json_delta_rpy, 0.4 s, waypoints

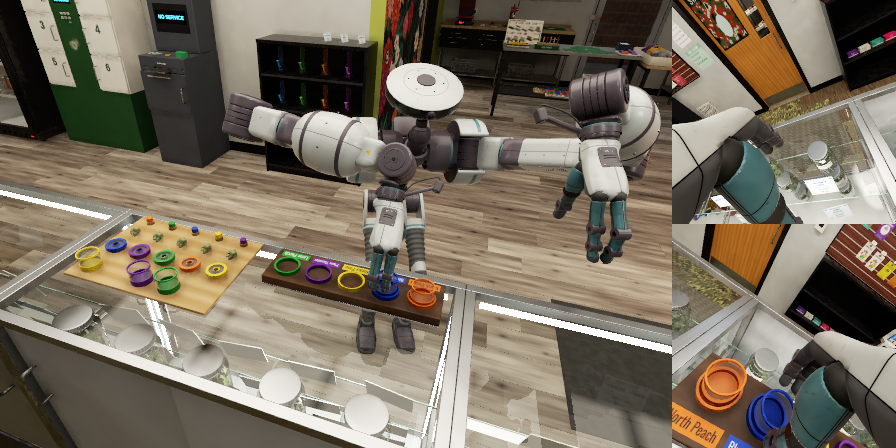R 748 -168 84, -1 -1 -100, 94 -33 0, 63, tips 21 14 153, 30 97 155, 6 97 155. L 832 173 264, 0 0 -100, -100 0 0, 119, tips 21 14 152, 30 -130 154, 6 -130 154. Base. Camera 1462 -301 678, -84 2 -54, 1 100 2

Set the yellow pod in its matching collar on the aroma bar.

{"right": {"position": {"x": -22.6, "y": -144.9, "z": 18.0}, "rotation": {"roll": 0.1, "pitch": 0.0, "yaw": 0.0}, "grip": 0.72, "thumb": {"thumb_x": -0.1, "thumb_y": -9.3, "thumb_z": 0.0}, "index": {"index_x": 0.0, "index_y": 12.6, "index_z": 0.0}, "middle": {"middle_x": 0.0, "middle_y": 13.1, "middle_z": 0.0}}, "left": {"position": {"x": -0.4, "y": -0.4, "z": 0.5}}}
